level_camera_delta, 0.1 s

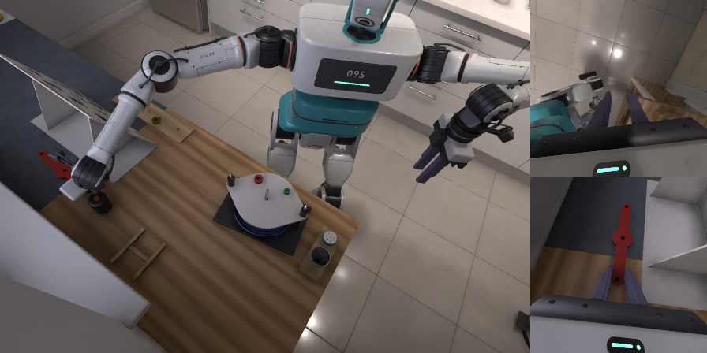R -484 830 468, -48 82 32, 55 0 84, 27. L 485 650 450, 0 100 0, -13 0 -99, 34. Base. Camera 1647, 7 84 54, 100 -8 0

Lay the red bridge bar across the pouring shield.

R501492500500500500473 L506500497500497500500 B500500500
